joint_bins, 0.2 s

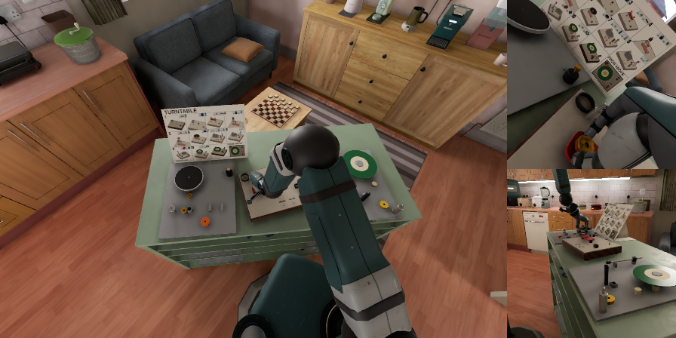R joints -52 58 111 -25 0, 369 427 87, 0 0 -100, 61 79 0, 10, tips 15 29 124, 15 66 126, 6 43 71. Torso joints 845. Base. Head 32 58. Camera -1 210 943, 45 28 -85, 53 -85 0

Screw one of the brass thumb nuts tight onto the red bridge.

128 128 128 128 128 35 128 122 129 127 135 129 128 128 131 128 128 128 128 128 128
